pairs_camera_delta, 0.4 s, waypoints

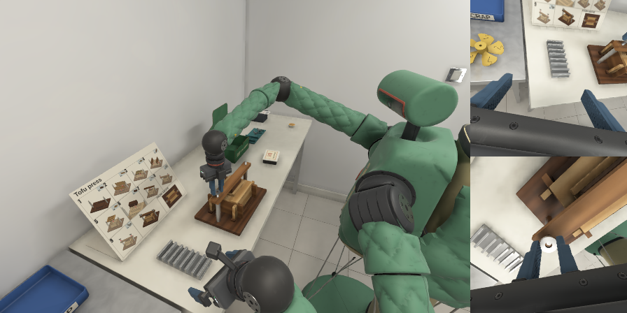R -71 132 917, 0 87 50, 81 -30 51, 25. L -53 278 561, -51 31 80, 67 -43 60, 110. Base. Camera 753, 0 -87 -50

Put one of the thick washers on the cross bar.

R: position x=+0 y=+6 z=+3 rotation rx=+0.1 ry=+0.0 rz=+0.0 grip=-25 | L: position x=+0 y=+0 z=+0 rotation rx=+0.0 ry=+0.0 rz=+0.1 | base forward=+0 left=+0 turn_left=+0.0
